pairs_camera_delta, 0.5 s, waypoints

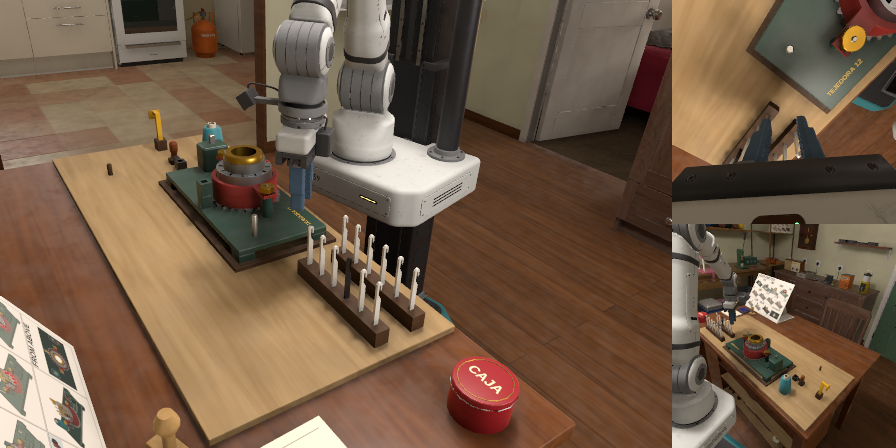R -54 -43 857, -5 86 50, 23 -48 85, 30. Camera 527, 5 -87 -49

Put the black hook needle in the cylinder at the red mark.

position x=+69 y=+57 z=-91 rotation rx=+1.6 ry=-37.4 rz=-21.6 grip=-10
